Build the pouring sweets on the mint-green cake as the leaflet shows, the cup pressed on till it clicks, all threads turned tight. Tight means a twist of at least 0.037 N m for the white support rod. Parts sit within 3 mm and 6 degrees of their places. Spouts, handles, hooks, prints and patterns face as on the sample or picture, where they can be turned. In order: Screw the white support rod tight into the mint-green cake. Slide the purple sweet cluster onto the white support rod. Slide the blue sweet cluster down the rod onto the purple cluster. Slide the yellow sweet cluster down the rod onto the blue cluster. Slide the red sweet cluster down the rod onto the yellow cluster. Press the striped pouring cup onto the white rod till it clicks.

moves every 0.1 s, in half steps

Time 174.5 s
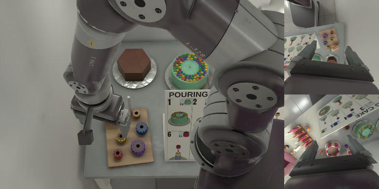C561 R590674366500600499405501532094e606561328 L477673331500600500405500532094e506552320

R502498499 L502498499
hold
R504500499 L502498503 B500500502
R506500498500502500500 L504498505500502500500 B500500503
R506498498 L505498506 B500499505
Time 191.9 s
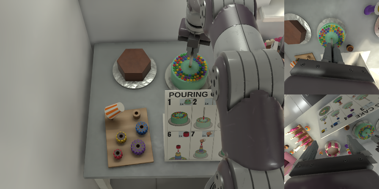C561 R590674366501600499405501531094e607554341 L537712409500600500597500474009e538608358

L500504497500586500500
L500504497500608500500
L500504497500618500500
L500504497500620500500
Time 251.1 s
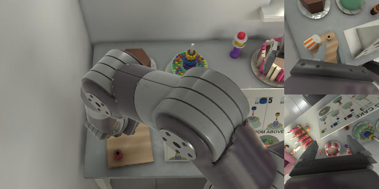C561 R589674366501600499405501531094e607554341 L488724356523586545589500454036e490607318

L453532417498488501500
L457532425498488501500
L466528440498490501500
L478522459498494501500
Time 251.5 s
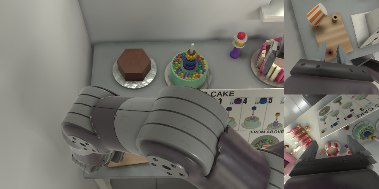C561 R589674366501600499405501531094e607554341 L479731340520586546592499461036e482613306

L490518477
L497514492
L500508497
L502502499
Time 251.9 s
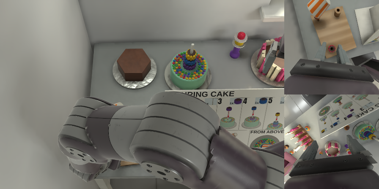C561 R589674366501600499405501531094e607554341 L478734338519587546593500462036e481616304

hold
hold
L503500498
L503502498
L505510496
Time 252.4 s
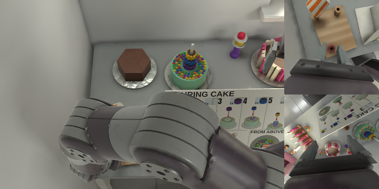C561 R589674366501600499405501531094e607554341 L478735338519587546593500462036e481617304

L506518495
L505524496
L503526498
L502520499
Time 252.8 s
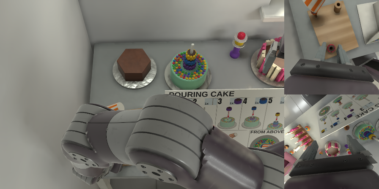C561 R589674366501600499405501531094e607554341 L479740337519587546592499462036e481622304

L502510499
hold
hold
L502498499501498502497
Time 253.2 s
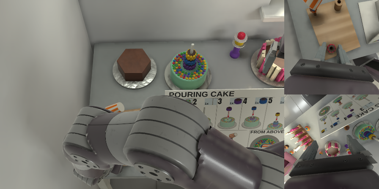C561 R589674366501600499405501531094e607554341 L479742337519587546593500462036e481623304

L502498499500498500496
L502498499500500500500
L502498499500502500497
hold
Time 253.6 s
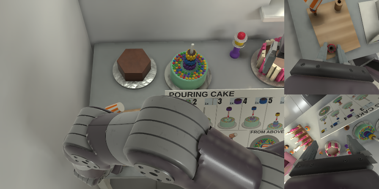C561 R589674366501600499405501531094e607554341 L478742337519587546593500462029e481624304

L502498499500500500497
hold
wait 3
L502496499
L503490500
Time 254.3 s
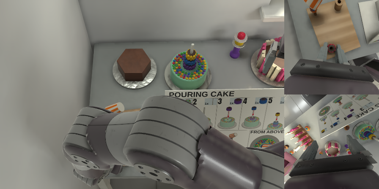C561 R589674366501600499405501531094e607554341 L478742337519587546593500462028e481623304

L505478503
L509466511
L519456528500504500500
L531452549500508500500
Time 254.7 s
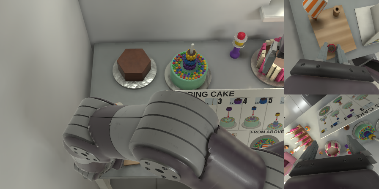C561 R589674366501600499405501531094e607554341 L480735340519587546592500461028e483617306

L541450569502510499500
L548450581502512499500
L551452587502512499500
L552452589502512499500
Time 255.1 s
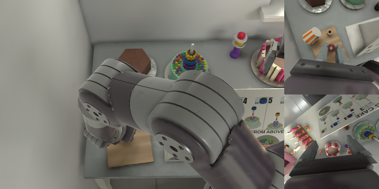C561 R589674366501600499405501531094e607554341 L489726356523587544589500454028e490608319

L553452588502512499500
L553450588502512499500
L552450586502512499500
L555452584500512500500
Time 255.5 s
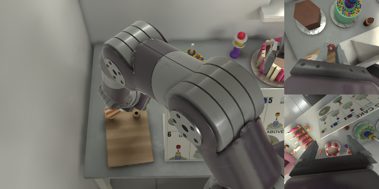C561 R589674366501600499405501531094e607554341 L500716375527587542585500447028e500600331

L562452579500512500500
L569452573502514499500
L574452569502514499500
L578452564502512499500
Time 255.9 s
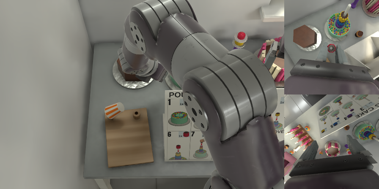C561 R589674366501600499405501531094e607554341 L513706392530587539579500439028e510594340

L579452562502512499500
L579452562500512500500
L574456559500512500500
L565462554502510499500
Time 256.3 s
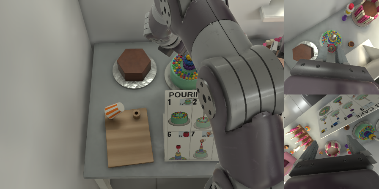C561 R590674366501600499405501531094e607554341 L530696406533587536574500432028e521589346

L548476539500506497500
L530490522502504499500
L515500509
L504504502500502500500
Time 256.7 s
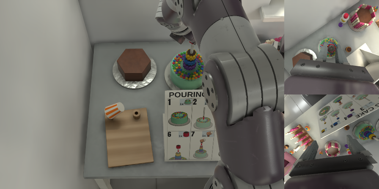C561 R590674366501600499405501531094e607554341 L537694412535587536571500430028e526589349

L500504500
hold
L500500497
hold
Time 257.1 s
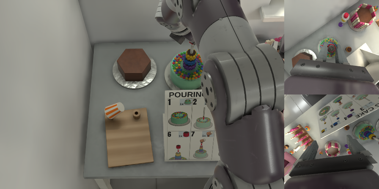C561 R590674366501600499405501531094e607554341 L537695412535587535571500429028e526590349

hold
hold
hold
L500502497
L500508497
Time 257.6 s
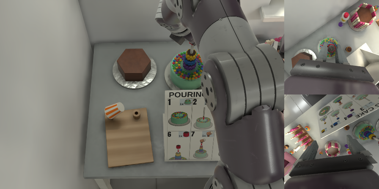C561 R590674366501600499405501531094e607554341 L537696412535587535571500429028e526590349

L500516497
L500530497
L502544499
L502548499
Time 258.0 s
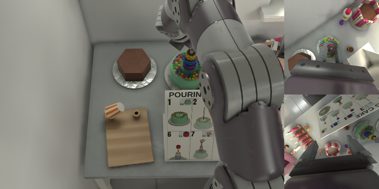C561 R590674366501600499405501531094e607554341 L537703411535587535571499429028e525595351

L500540500
L500524500
L502510499
hold
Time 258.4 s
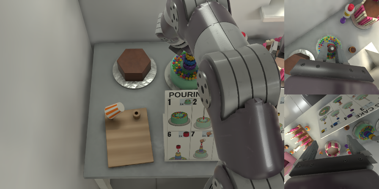C561 R590674366501600499405501531094e607554341 L537708412535587535571500429028e525601352

hold
L502500499500500500509
hold
hold
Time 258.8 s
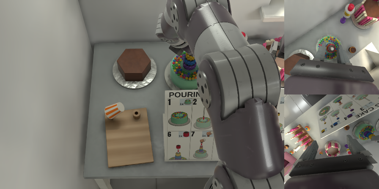C561 R590674366501600499405501531094e607554341 L537708412535587535571500429037e525601352

hold
L499496496502500499521
L496494495
L491490489
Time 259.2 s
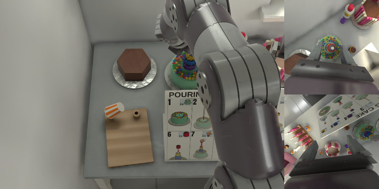C561 R590674366501600499405501531094e607554341 L536708411536586535571500429058e524601351

L481484479
L470480468500502503500
L458480459497506505500
L444490455493512508500
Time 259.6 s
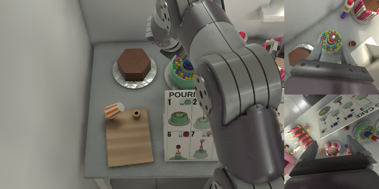C561 R590674366501600499405501531094e607554341 L529704404535588533569500427058e521596348

L431502450489518511500
L421512445487524515500
L416516441485526520500
L413518441485528520500
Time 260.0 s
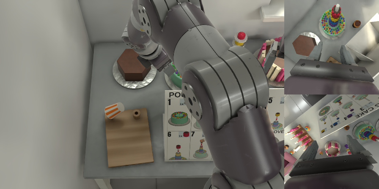C561 R589674366501600499405501531094e607554341 L512707393529594519555500416058e512594346

L412520442486528521500
L413520444487528523500
L411518445488530524500
L411518445491530525500
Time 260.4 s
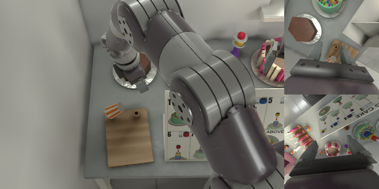C561 R589674366501600499405501531094e607554341 L493711382518598507535500407058e504596344

L410516446491528525500
L414516448491528525500
L419516452493526523500
L434516460496522521500
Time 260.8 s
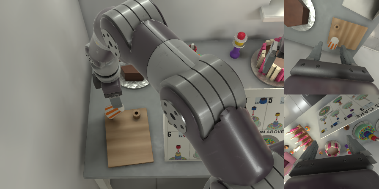C561 R589674366501600499405501531094e607554341 L477714372504600501519500402058e497598340

L455516472498514514500
L475514484499508508500
L489512493
L499508498
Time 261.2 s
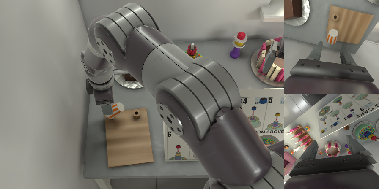C561 R589674366501600499405501531094e607554341 L471718368498600500511500401058e495601339

hold
L502500499
hold
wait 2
L502500499
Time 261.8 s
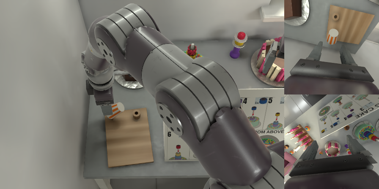C561 R589674366501600499405501531094e607554341 L470719369498600500511500401058e495602339

L502506499
L503516498
L503526498500500503500
L502532499
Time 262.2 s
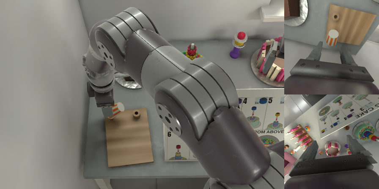C561 R589674366501600499405501531094e607554341 L471722368497600499511500401058e495605339

L502538499
L500538500501498502500
L500538500
L500534500
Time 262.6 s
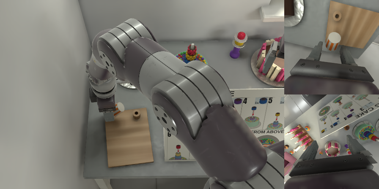C561 R589674366501600499405501531094e607554341 L470731368497600499512500401058e494613340

L502530499
L502520499
L502508499
L502500499
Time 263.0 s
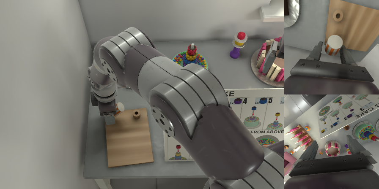C561 R589674366501600499405501531094e607554341 L470736368496600499512500401058e494618340

hold
L502498499500500500497
hold
L502498499500500500497
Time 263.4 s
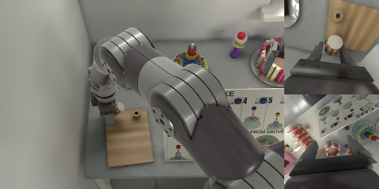C561 R589674366501600499405501531094e607554341 L470736368496600499512500401055e494618340

hold
L502498499500500500497
hold
L502496499500500500497
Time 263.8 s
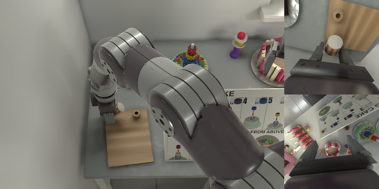C561 R589674366501600499405501531094e607554341 L470736368497600499512500401049e494618340

hold
L502498499500500500497
hold
L502498499500500500497
hold
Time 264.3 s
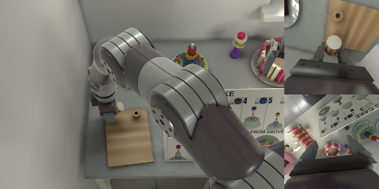C561 R589674366501600499405501531094e607554341 L470736368497600499512499401042e494618340

hold
hold
L502494499
L502488499
L502474499
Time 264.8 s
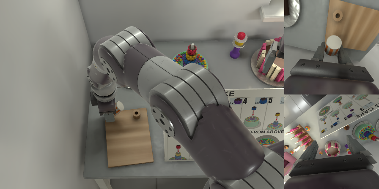C561 R589674366501600499405501531094e607554341 L470735368497600499512500401042e494617340

L503458500
L511444504
L520438510
L540440522
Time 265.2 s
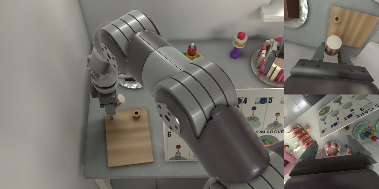C561 R589674366501600499405501531094e607554341 L473723370497600499512500401042e496607341

L558446536
L576452545
L585456550500502497500
L589458552
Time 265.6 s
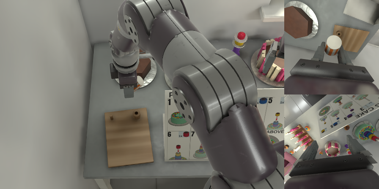C561 R590674366501600499405501531094e607554341 L489713380497600500511500401042e506598345

L590458554
L589456555500500497500
L589456555
L589458555500500497500
